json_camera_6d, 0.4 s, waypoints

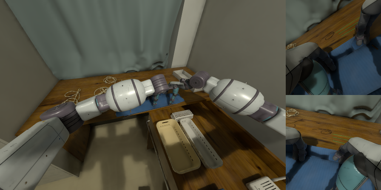R 190 11 729, -39 77 50, -18 -60 78, 99, tips 22 -1 154, 30 117 155, 6 118 155. L 69 43 709, 1 76 64, 29 62 -73, 56, tips 21 -20 153, 30 -96 155, 6 -96 154. Base. Head -9 40. Camera 610, 0 -77 -64
{"right": {"position": [0.190, 0.011, 0.729], "rotation": [-0.900, -0.217, -0.377, -0.184, -0.595, 0.782], "gripper": 0.099, "thumb": [0.022, -0.001, 0.154], "index": [0.030, 0.117, 0.155], "middle": [0.006, 0.118, 0.155]}, "left": {"position": [0.069, 0.043, 0.709], "rotation": [0.958, -0.192, 0.212, 0.286, 0.615, -0.735], "gripper": 0.056, "thumb": [0.021, -0.020, 0.153], "index": [0.030, -0.096, 0.155], "middle": [0.006, -0.096, 0.154]}, "base": [0.000, 0.000, 0.000], "head": [-0.148, 0.699]}

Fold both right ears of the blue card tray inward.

{"right": {"position": [0.202, -0.006, 0.722], "rotation": [-0.938, -0.132, -0.320, -0.180, -0.603, 0.777], "gripper": 0.087, "thumb": [0.022, 0.006, 0.153], "index": [0.030, 0.110, 0.154], "middle": [0.006, 0.109, 0.154]}, "left": {"position": [0.069, 0.050, 0.715], "rotation": [0.958, -0.188, 0.218, 0.288, 0.614, -0.735], "gripper": 0.057, "thumb": [0.022, -0.019, 0.153], "index": [0.029, -0.096, 0.155], "middle": [0.005, -0.097, 0.155]}, "base": [0.000, 0.000, 0.000], "head": [-0.148, 0.699]}
